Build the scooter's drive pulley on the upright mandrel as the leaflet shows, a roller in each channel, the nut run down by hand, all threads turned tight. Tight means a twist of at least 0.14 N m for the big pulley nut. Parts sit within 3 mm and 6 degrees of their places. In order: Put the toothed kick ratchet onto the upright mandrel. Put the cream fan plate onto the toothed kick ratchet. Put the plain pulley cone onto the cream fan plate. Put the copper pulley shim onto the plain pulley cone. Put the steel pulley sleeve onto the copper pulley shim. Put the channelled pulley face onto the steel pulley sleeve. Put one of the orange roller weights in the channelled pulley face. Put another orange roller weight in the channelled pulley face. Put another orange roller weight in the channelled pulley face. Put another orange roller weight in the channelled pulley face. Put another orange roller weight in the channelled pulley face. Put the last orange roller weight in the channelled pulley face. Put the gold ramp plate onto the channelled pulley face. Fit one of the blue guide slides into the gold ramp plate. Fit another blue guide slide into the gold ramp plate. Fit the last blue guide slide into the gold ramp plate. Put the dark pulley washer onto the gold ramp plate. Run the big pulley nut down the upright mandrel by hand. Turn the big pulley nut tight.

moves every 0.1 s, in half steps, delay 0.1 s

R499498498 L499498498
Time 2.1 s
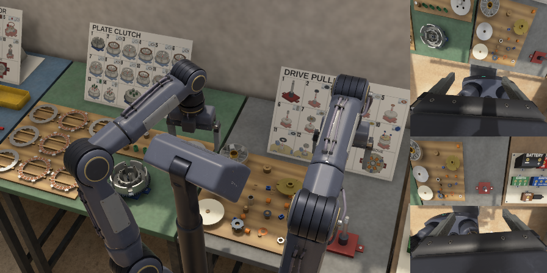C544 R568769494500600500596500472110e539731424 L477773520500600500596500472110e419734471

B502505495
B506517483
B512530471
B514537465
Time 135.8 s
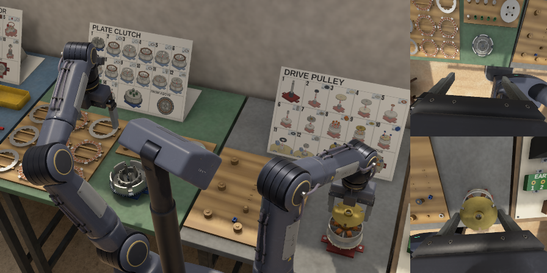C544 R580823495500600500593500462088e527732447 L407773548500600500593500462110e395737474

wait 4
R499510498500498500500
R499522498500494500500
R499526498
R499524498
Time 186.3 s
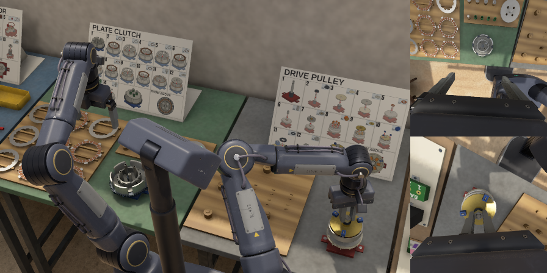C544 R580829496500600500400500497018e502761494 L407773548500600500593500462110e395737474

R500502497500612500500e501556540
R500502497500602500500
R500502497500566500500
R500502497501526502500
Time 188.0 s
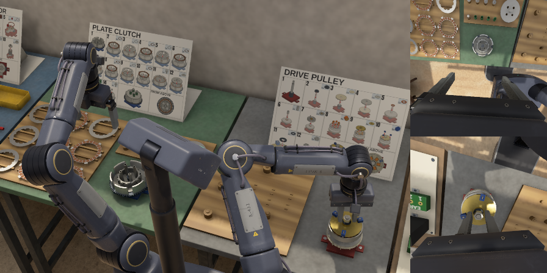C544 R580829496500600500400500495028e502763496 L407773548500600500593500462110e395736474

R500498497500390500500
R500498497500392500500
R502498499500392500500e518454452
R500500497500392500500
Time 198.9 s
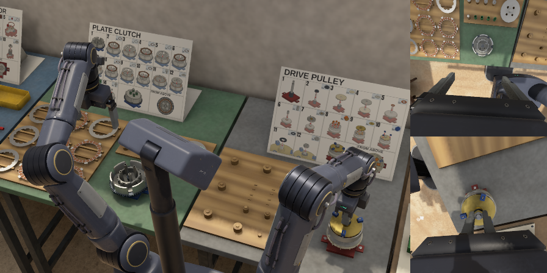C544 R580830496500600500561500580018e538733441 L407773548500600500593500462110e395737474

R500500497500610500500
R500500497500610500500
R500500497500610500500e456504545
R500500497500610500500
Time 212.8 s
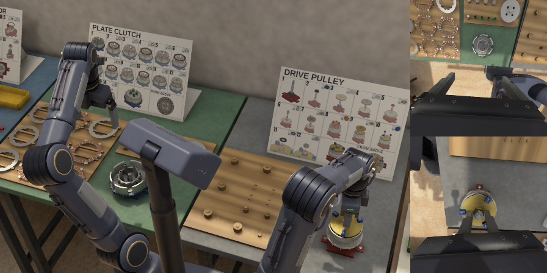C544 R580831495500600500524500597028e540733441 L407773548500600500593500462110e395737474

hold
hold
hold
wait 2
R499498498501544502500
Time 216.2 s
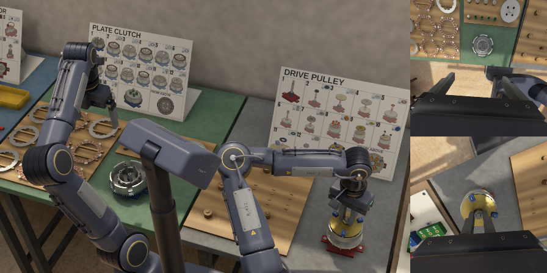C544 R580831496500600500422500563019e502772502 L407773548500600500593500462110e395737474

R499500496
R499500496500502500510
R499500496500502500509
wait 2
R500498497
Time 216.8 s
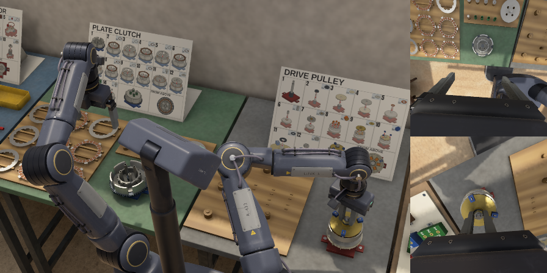C544 R580831496500600500423500564028e502772502 L407773548500600500593500462110e395737474

hold
hold
hold
R500486497
R500470497500500500540
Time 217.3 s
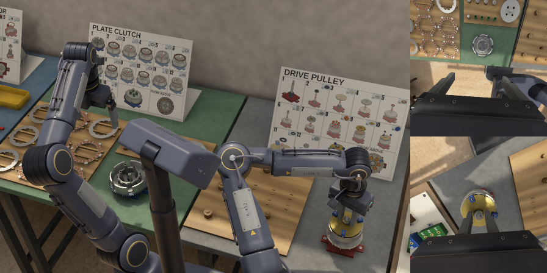C544 R580831496500600500423500564028e502772502 L407773548500600500593500462110e395737474

R500448497500500500540
R500434497500500500540
R500428497500500500540e502456470
R502428499500500500537e504450463
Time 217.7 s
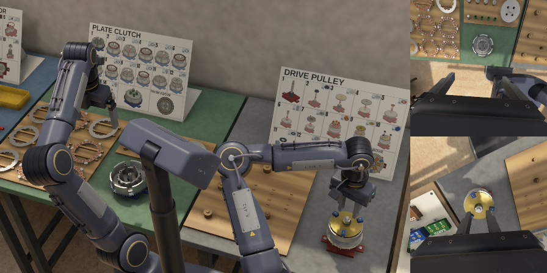C544 R580819495500600500423500564040e502768499 L407773548500600500593500462110e395737474

R500442497e504454463
R500462497e502464468
R502480499e502476480
Re501490492
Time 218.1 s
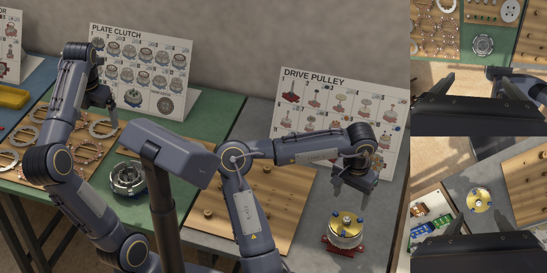C544 R580809495500600500423500564070e502759492 L407773548500600500593500462110e395737474

R500500497
hold
hold
hold
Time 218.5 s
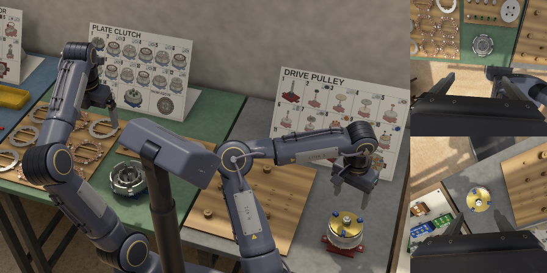C544 R580808496500600500423500564070e502757491 L407773548500600500593500462110e395737474

hold
hold
hold
hold
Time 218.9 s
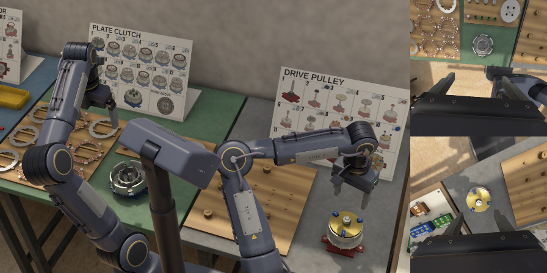C544 R580808495500600500423500564070e502757491 L407773548500600500593500462110e395737474

hold
hold
hold
hold
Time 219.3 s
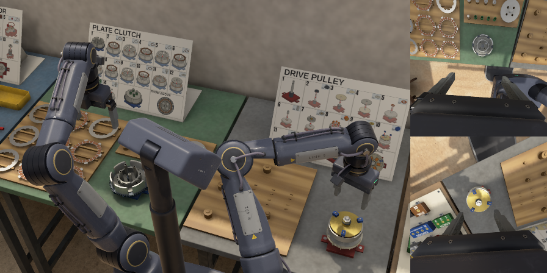C544 R580808495500600500423500564070e502757491 L407773548500600500593500462110e395737474

done
